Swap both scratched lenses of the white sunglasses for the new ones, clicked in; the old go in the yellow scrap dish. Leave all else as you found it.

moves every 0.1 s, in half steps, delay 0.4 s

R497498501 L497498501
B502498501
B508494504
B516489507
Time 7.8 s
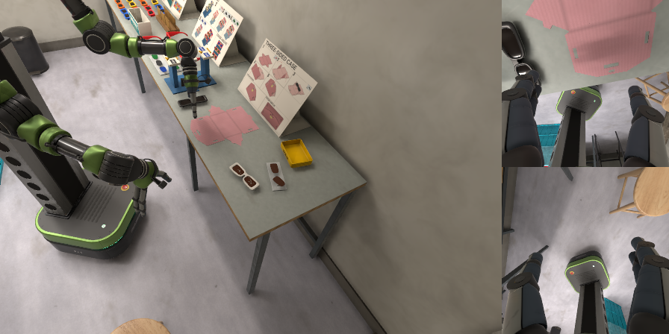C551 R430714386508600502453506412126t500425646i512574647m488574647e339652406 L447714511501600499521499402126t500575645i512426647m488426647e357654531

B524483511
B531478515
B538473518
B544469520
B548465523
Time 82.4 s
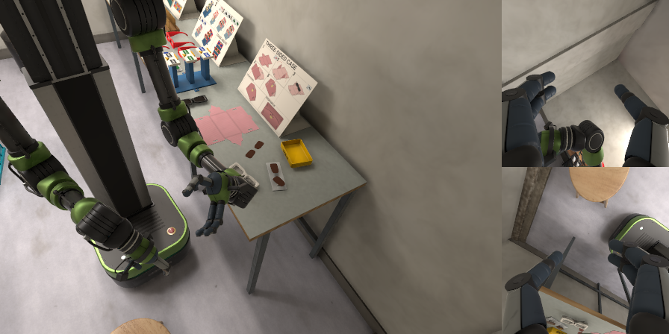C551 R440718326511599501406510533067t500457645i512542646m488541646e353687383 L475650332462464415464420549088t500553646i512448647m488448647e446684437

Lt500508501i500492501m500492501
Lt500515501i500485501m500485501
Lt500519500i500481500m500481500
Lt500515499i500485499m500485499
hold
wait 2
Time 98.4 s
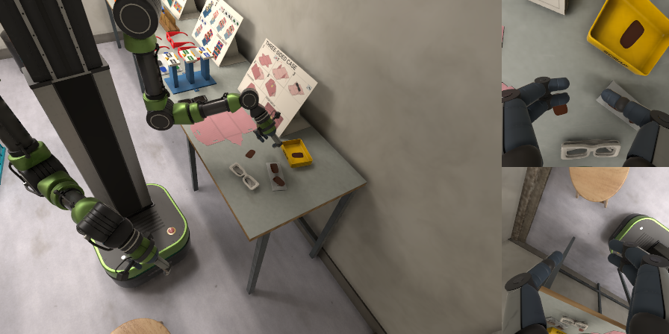C551 R440718326510599500406510533067t500457645i512542646m488541646e353687383 L532726466523597511569492428042t500530629i512471631m488471630e423691465

L454504501490478515500
L473504501493486510500
hold
L494500501499498502500
L497498501
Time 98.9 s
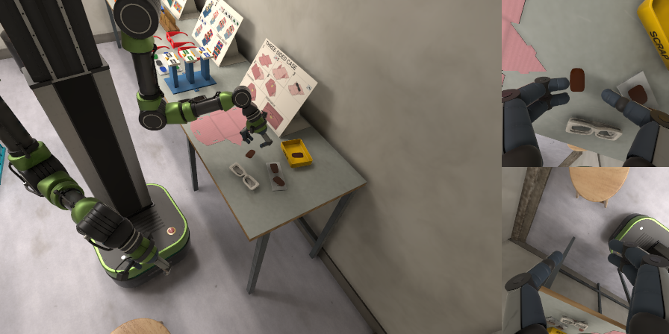C551 R440718326510599500406510533067t500457645i512542646m488541646e353687383 L516728466503600501585498448042t500530629i512471631m488471630e415691464

hold
hold
L497518501
L498540499502502501500
L497560498
L497568498502504501500
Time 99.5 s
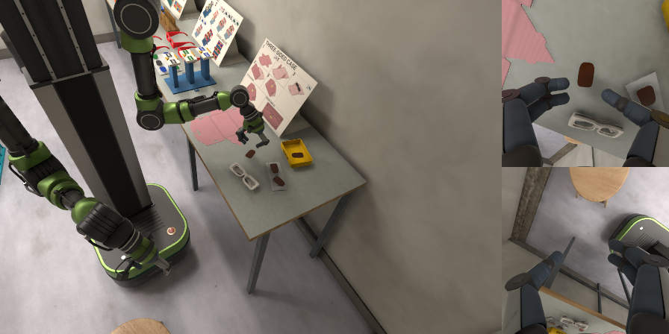C551 R440718326510599500406510533067t500457645i512542646m488541646e353687383 L514728465500600500588499452042t500530629i512471631m488471630e414691464

L496562499
L496550499
L497530501
hold
hold
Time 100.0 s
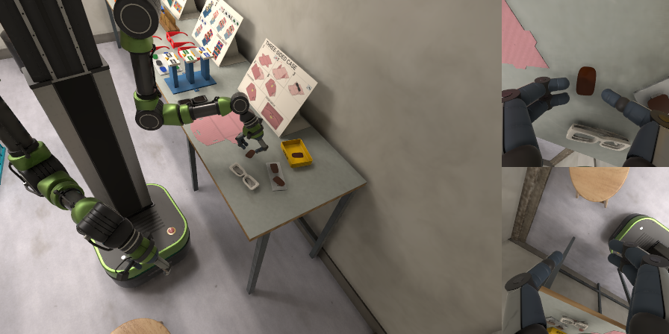C551 R440718326510599500406510533067t500457645i512542646m488541646e353687383 L514738465499600500587501450042t500530629i512471631m488471630e414691464

Lt500501501
hold
hold
Lt500496501i500505500m500505500
hold
Li500505500
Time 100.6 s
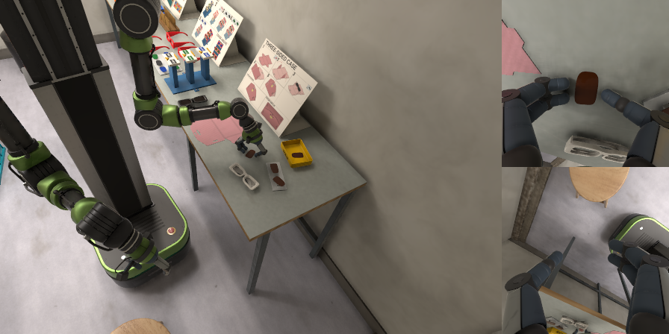C551 R440718326511599500406510533067t500457645i512542646m488541646e353687383 L514742465500600500587500450041t500530629i512471631m488471630e413691464

Lt500496501i500505500m500505500
Lt500496500i500505500m500505500
Lt500496500i500505500m500505500
Lt500496500i500505500m500505500
Lt500496501i500505500m500505500
Lt500496501i500505500m500505500
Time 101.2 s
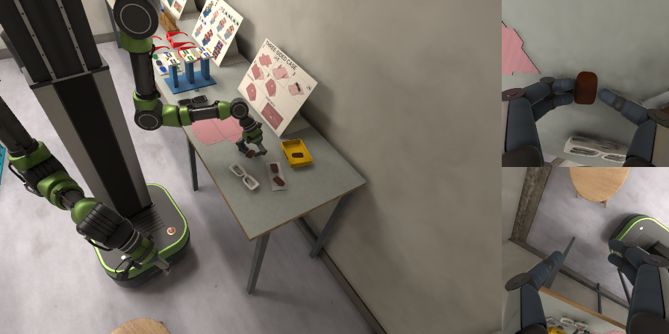C551 R440718326511599500406510533067t500457645i512542646m488541646e353687383 L514742465500600500587500450031t500526629i512477631m488477630e413691464

Lt500496501i500505500m500505500
Lt500499500i500501499m500501499
Lt500497498i500502498m500502498
Lt500495497i500504497m500504497
hold
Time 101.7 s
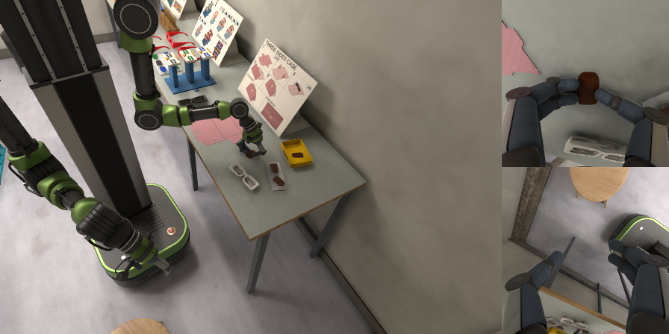C551 R440718326511599500406510533067t500457645i512542646m488541646e353687383 L514742465500600500587500450021t500521629i512483631m488483631e413691464

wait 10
L497498501
L497490501
L497476501
L499460502
L504442501502502497500
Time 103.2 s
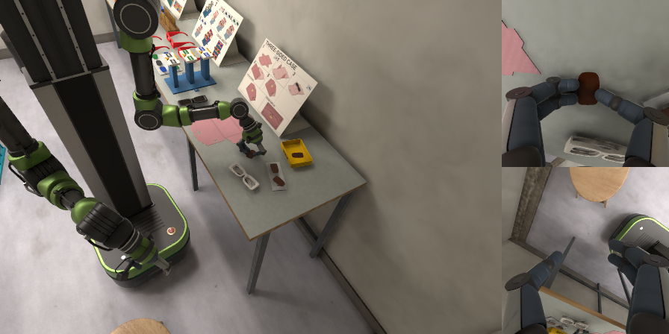C551 R440718326511599500406510533067t500457645i512542646m488541646e353687383 L514742465500600500587500450021t500521629i512483631m488483630e413691464

L515424503504508493500
L531420501508516488500
L549426501511526483500
L565440499514532478500
L574452501516536475500
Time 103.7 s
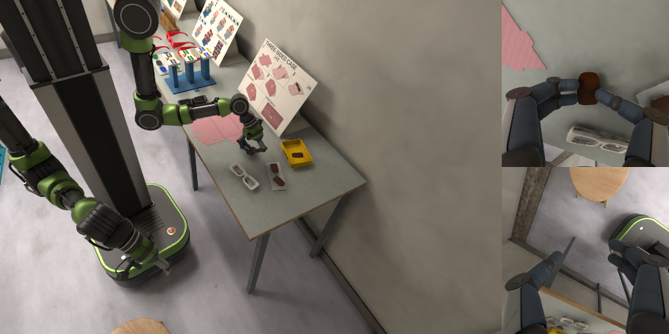C551 R440718326510599500406510533067t500457645i512542646m488541646e353687383 L514736465501600501586500450021t500522629i512483631m488483630e413691464

L575460502518538473500
L574466503519538472500
L573472502519538472500
L573480502519536472500
L574486501518536473500
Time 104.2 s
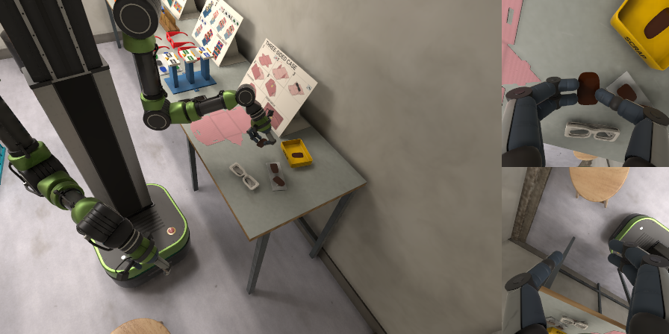C551 R440718326510599500406510533067t500457645i512542646m488541646e353687383 L526723465514599509575495434021t500522629i512483631m488483630e420691465

L575490502518538473500
L575496502518538473500
L574502503519538472500
L574510503519536472500
L573514505519536472500
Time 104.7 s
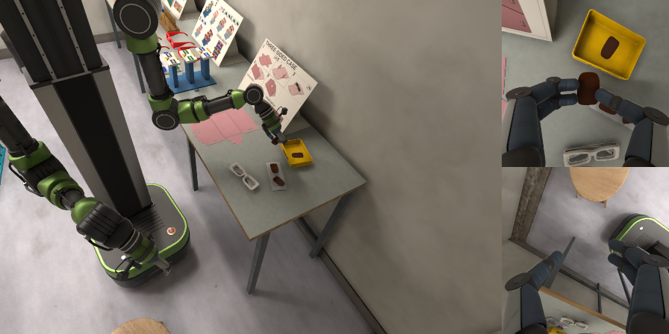C551 R440718326510599500406510533067t500457645i512542646m488541646e353687383 L542719466536592514554492416021t500522629i512483631m488483630e428691466

L565516502516534475500
L554514502513528480500
L535512501509520487500
L518506502505510492500
hold
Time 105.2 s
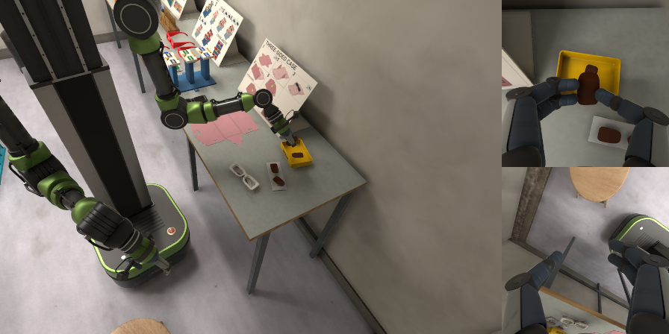C551 R440718326510599500406510533067t500457645i512542646m488541646e353687383 L558720466556582514529497404021t500522629i512483631m488483630e436690466

hold
hold
L497514501
L498530499
L498548499
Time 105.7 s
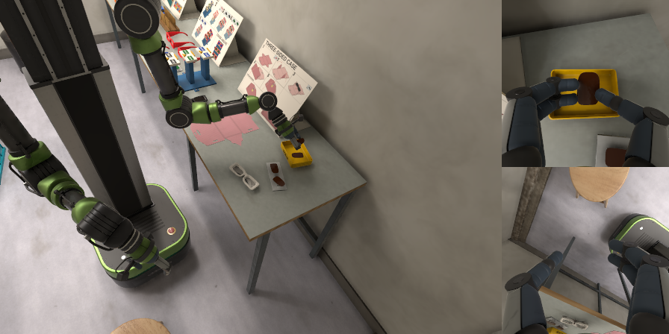C551 R440718326510599500406510533067t500457645i512542646m488541646e353687383 L564722467563576512518500402021t500522629i512483631m488483630e440689467

L498556499
L497558501
L497552501
L497534501
L497518501
hold
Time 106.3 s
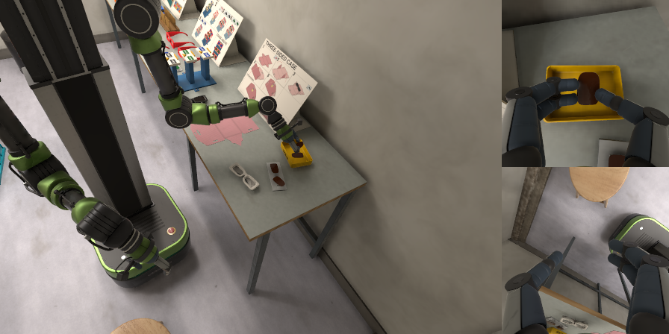C551 R440718326510599500406510533067t500457645i512542646m488541646e353687383 L564729466563576512518500402021t500522629i512483631m488483630e440689467

hold
hold
Lt500496498i500503499m500503499
Lt500499500i500501500m500501500
Lt500501500i500499500m500499500
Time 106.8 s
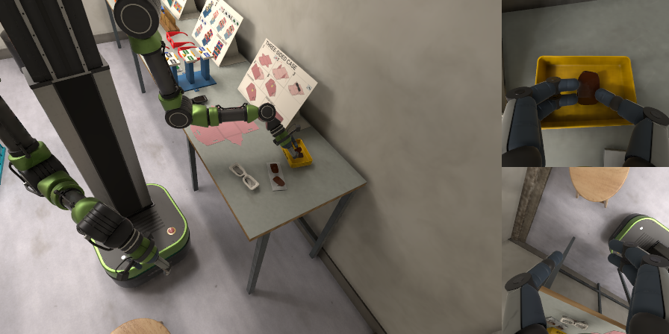C551 R440718326510599500406510533067t500457645i512542646m488541646e353687383 L564736466563576512518500402021t500522629i512483631m488483630e440689467

Lt500502500i500497500m500498500
Lt500504500i500496500m500496500
Lt500509500i500488500m500489500
Lt500506500
Lt500504500m500492500
hold
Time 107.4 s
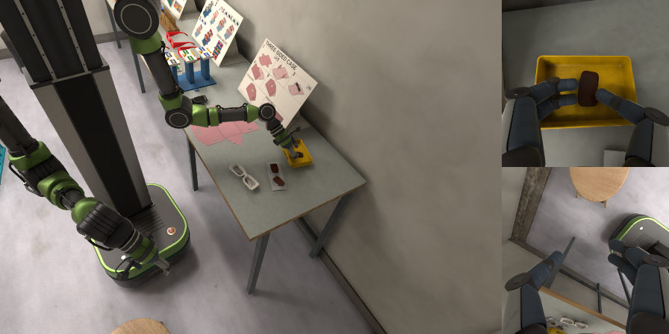C551 R440718326510599500406510533067t500457645i512542646m488541646e353687383 L564736466563576512518500402023t500523629i512482631m488482630e440689467

hold
hold
hold
L497494501
L497476501
L497454501
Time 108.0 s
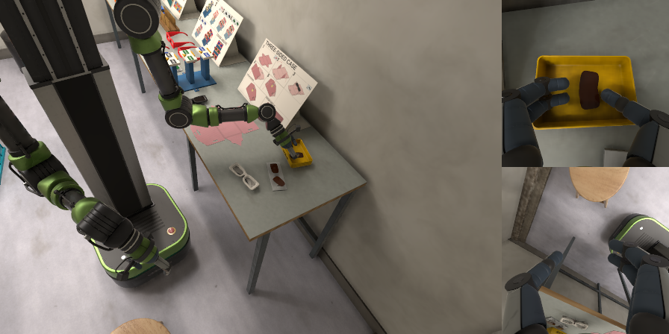C551 R440718326510599500406510533067t500457645i512542646m488541646e353687383 L564736466563576512518500402041t500529629i512471631m488471631e440689467

L496424499504504498500
L492406497512510493500
L488410492528522483500
L483428489545536472500
L480448487556546465500
L477460485561550461500
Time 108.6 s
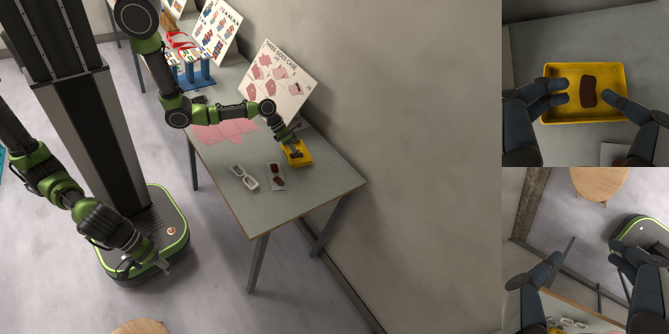C551 R440718326510599500406510533067t500457645i512542646m488541646e353687383 L564728466564576512517501401041t500529629i512471631m488471631e440689467

L477466485563552462500
L477470485565552463500
L478472486566552465500
L478474486567552467500
L478478486566552469500
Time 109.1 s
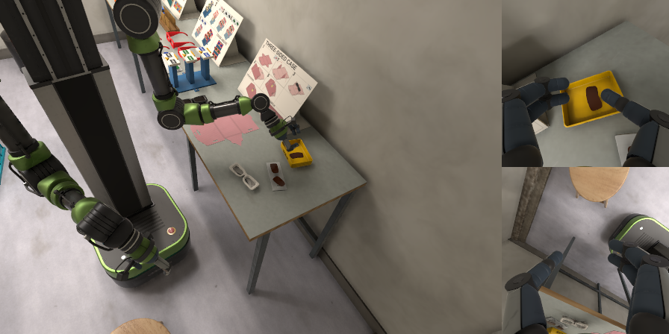C551 R440718326510599500406510533067t500457645i512542646m488541646e353687383 L562715464581557515494532406041t500529629i512471631m488471631e433690466

L478480486567554470500
L479482489568554473500
L479484489568554473500
L479486489569554476500
L480488487567556477500
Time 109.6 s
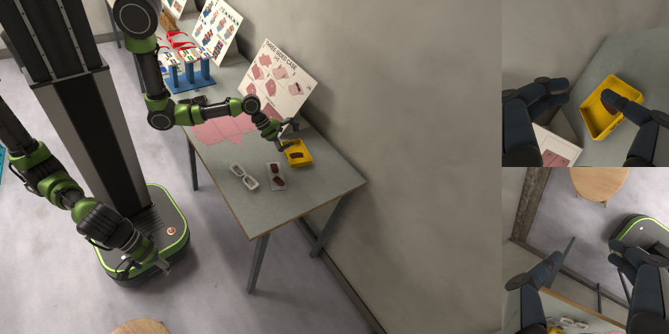C551 R440718326510599500406510533067t500457645i512542646m488541646e353687383 L558710461595532502477574436041t500529629i512471631m488471631e424691465

L482492488569556478500
L482494488568556480500
L482496488570556481500
L482498488569556483500
L482500488568558484500
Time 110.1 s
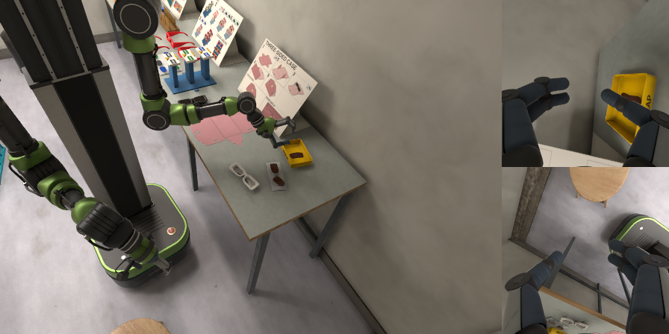C551 R440718326510599500406510533067t500457645i512542646m488541646e353687383 L554706457595519474478597493041t500529629i512471631m488471631e420691465

L482502488568558487500
L483504489568558487500
L484506487569558490500
L484510487568560492500
L483512486567560493500
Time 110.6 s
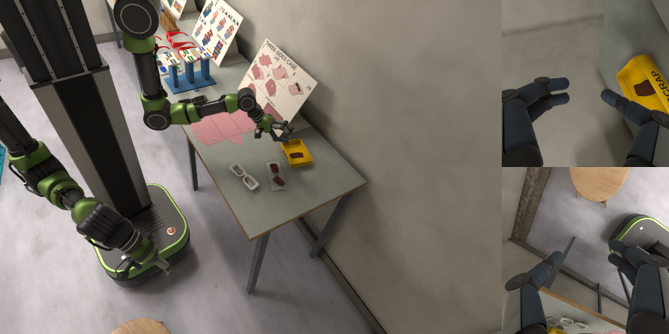C551 R440718326510599500406510533067t500457645i512542646m488541646e353687383 L551707454583526451495591540041t500529629i512471631m488471631e421691465

L483514486567562493500
L484514485565562495500
L485516486566564498500
L487518484565564499500
L487520484565564499500
